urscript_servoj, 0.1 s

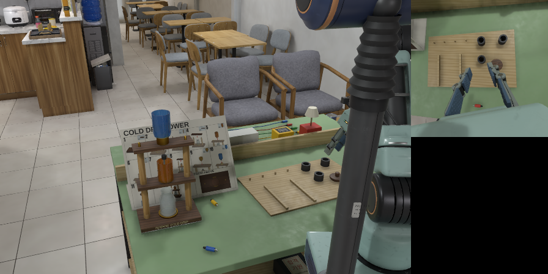R joints 3 32 -13 100 44 40 -82, 617 -38 179, 34 27 -90, 60 -80 -1, 46. Torso joints 330. Base. Camera -659 359 805, 91 6 -41, 6 -100 -2
servoj([0.0546, 0.5582, -0.2240, 1.7377, 0.7602, 0.7043, -1.4286])
rq_move(169)
set_torso([0.330])
set_base([0.000, 0.000, 0.0000])

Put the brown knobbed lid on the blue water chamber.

servoj([0.1102, 0.6631, -0.2288, 1.6695, 0.8284, 0.6957, -1.5279])
